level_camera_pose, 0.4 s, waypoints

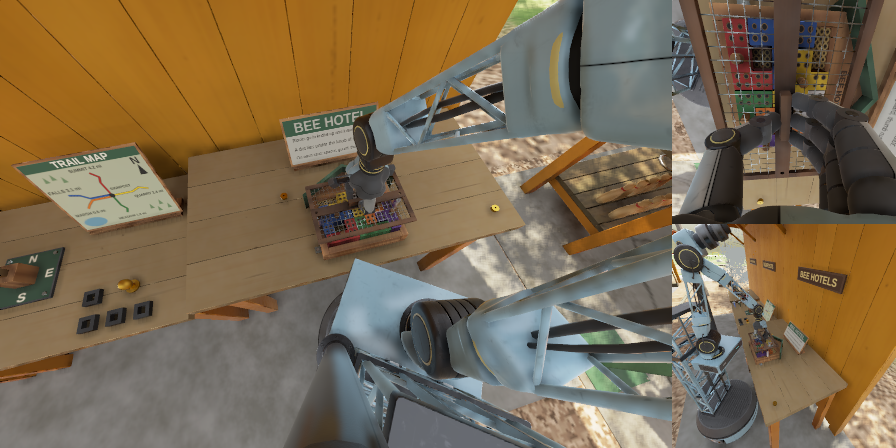R 77 588 352, -2 100 9, -23 -9 97, 8, tips 0 -15 174, 30 16 177, 0 17 177, -30 17 177. Base. Camera 760, 0 91 41, 100 0 0
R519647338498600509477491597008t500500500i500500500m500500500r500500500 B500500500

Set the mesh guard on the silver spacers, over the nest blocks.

R519648338498600509477491597000t500519491i500488496m500487496r500489496
